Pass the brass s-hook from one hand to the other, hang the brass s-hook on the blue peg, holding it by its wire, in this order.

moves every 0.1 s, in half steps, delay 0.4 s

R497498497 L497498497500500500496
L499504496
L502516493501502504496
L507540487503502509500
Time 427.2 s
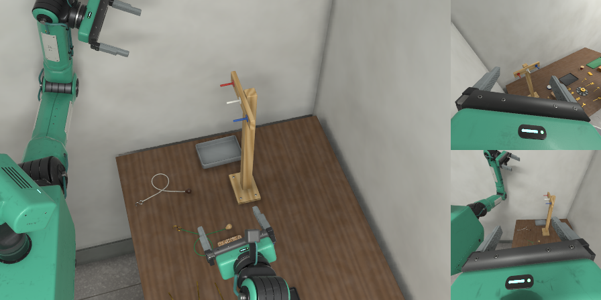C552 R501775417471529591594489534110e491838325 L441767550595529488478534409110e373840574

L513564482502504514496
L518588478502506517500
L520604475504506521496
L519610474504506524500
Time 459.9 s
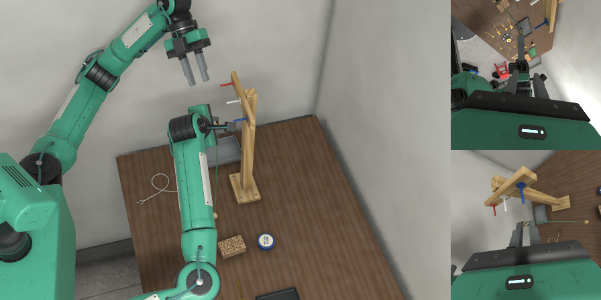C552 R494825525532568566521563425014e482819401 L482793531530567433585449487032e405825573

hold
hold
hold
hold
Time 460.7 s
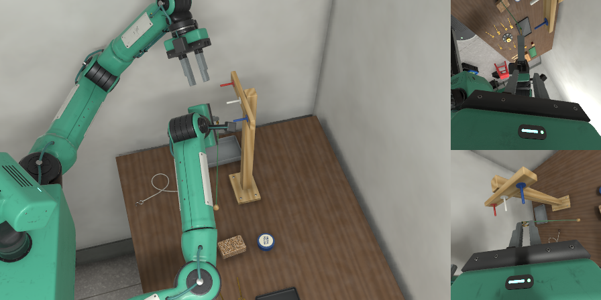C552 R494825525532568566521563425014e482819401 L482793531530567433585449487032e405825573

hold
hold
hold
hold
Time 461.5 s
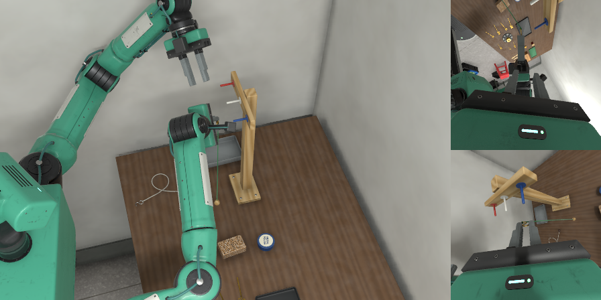C552 R494825525532568566521563425014e482819401 L482793531530567433585449487032e405825573

hold
hold
hold
hold
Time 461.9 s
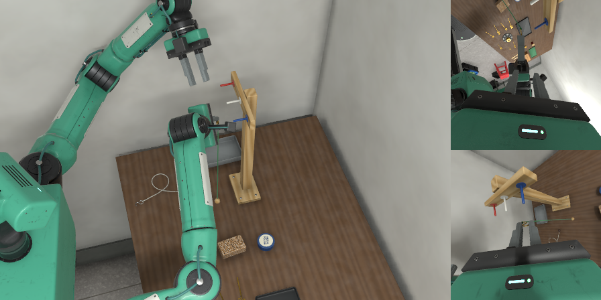C552 R494825525532568566521563425014e482819401 L482793531530567433585449487032e405825573

hold
R501498499
R507498499
R514498500
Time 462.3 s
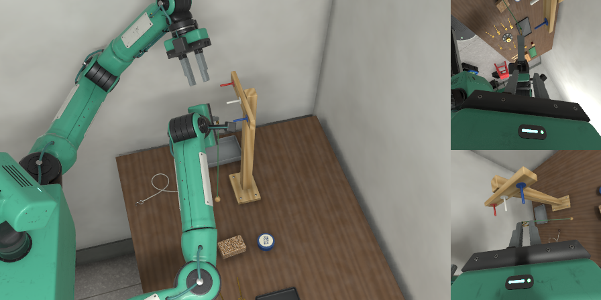C552 R494825525532568566521563425014e482819401 L482793531530567433585449487032e405825573

R521498502
R528498504
R530498505500500500500
R530498505
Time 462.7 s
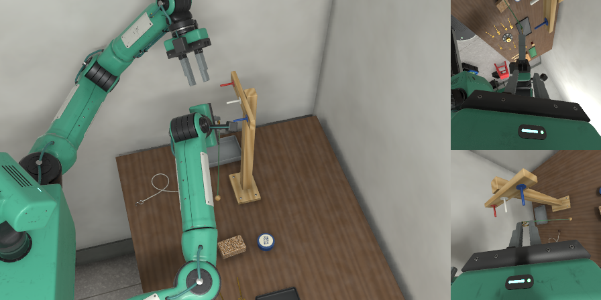C552 R496825525532568566521563425014e482819401 L482793531530567433585449487032e405825573

R528498504
R527498502
R523498503
R520498503
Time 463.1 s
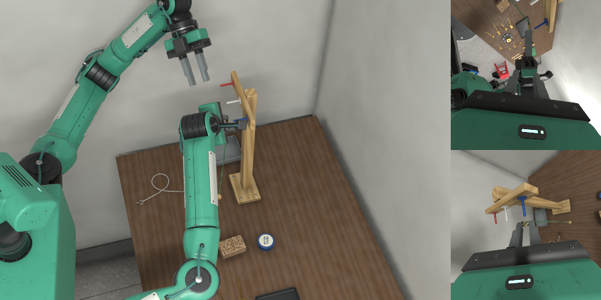C552 R502825527532568566521563425014e481818403 L482793531530567433585449487032e405825573

R517498503
R511500500
R506500500
hold
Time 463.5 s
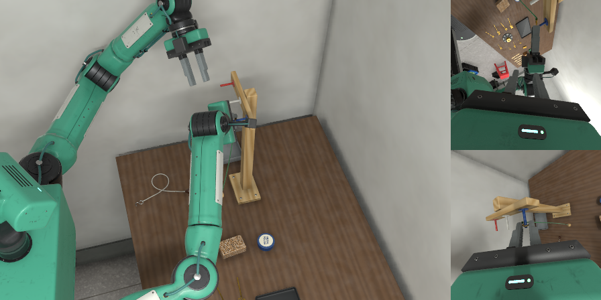C552 R508825528532568566521563425014e480818404 L482793531530567433585449487032e405825573

R500500497
hold
hold
hold
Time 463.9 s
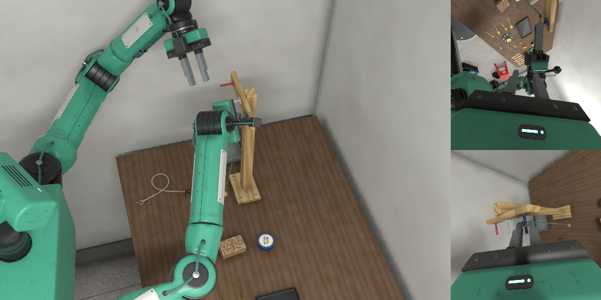C552 R510825529532568566521563425014e480818405 L482793531530567433585449487032e405825573

hold
hold
hold
hold
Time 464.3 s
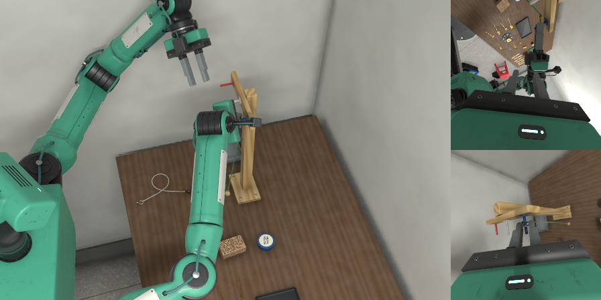C552 R510826529532568566521563425014e480818405 L482793531530567433585449487032e405825573

hold
hold
hold
hold
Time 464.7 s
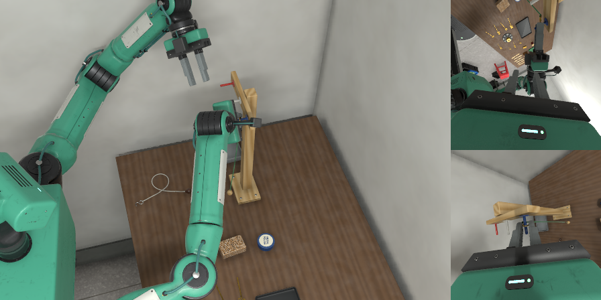C552 R510826529532568566521563425014e480818405 L482793531530567433585449487032e405825573

hold
hold
hold
hold
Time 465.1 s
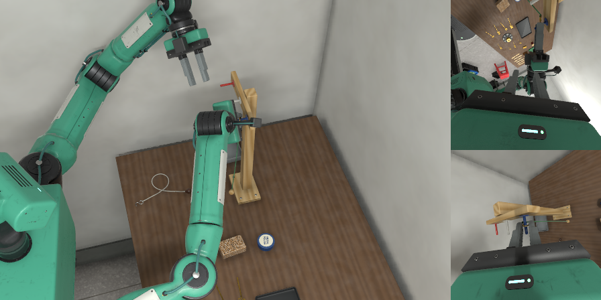C552 R510826529532568566521563425014e480818405 L482793531530567433585449487032e405825573

hold
hold
hold
hold
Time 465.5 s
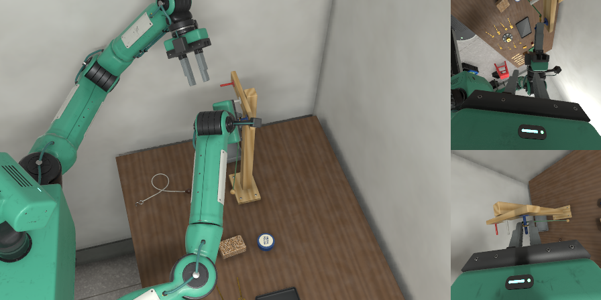C552 R510826529532568566521563425014e480818405 L482793531530567433585449487032e405825573

hold
R497500497500500500510
R497500497500500500504
hold
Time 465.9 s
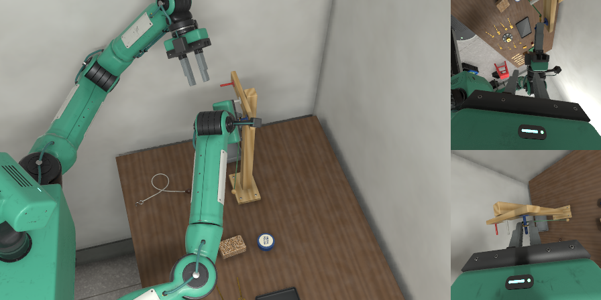C552 R510826529532568566521563425014e480818405 L482793531530567433585449487032e405825573

hold
hold
hold
hold
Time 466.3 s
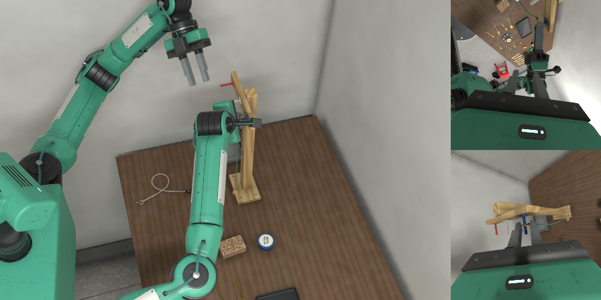C552 R510826529532568566521563425018e480818405 L482793531530567433585449487032e405825573

hold
hold
hold
hold
